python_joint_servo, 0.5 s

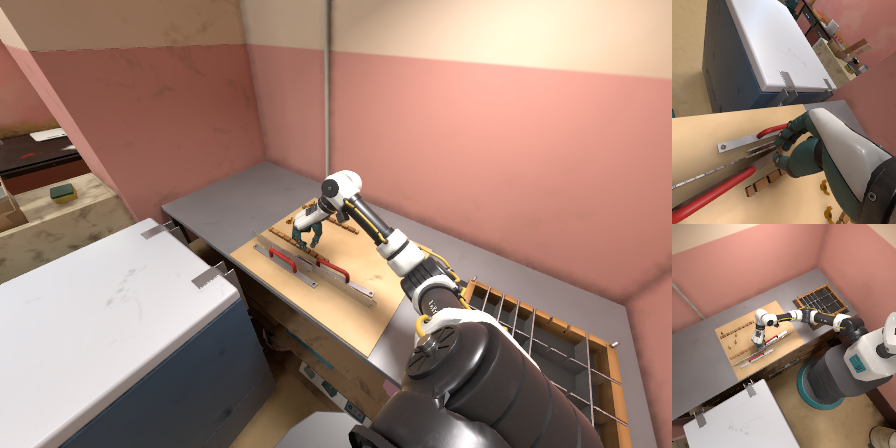R joints 25 48 96 75 -88 -39, 488 -390 115, 1 1 -100, 64 77 2, 9, tips 15 35 125, 24 59 126, 7 59 125, -10 40 66, -21 39 59. Torso joints 358. Base. Head -45 38. Camera 67 -67 630, 53 -56 -64, -71 -70 2
arm.servo_j([0.428, 0.832, 1.679, 1.317, -1.536, -0.686])
arm.gripper.move(0.009)
arm.move_thumb(0.015, 0.035, 0.125)
arm.move_index(0.024, 0.059, 0.126)
arm.move_middle(0.007, 0.059, 0.125)
arm.move_ring(-0.010, 0.040, 0.066)
arm.move_little(-0.021, 0.039, 0.059)
torso.move(0.358)
base.move(0.000, 0.000, 0.000)
head.move(-0.794, 0.665)

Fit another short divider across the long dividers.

arm.servo_j([0.382, 0.926, 1.708, 1.560, -1.682, -0.988])
arm.move_middle(0.007, 0.059, 0.126)
arm.move_ring(-0.010, 0.040, 0.065)
arm.move_little(-0.021, 0.039, 0.060)
base.move(0.000, 0.000, 0.001)
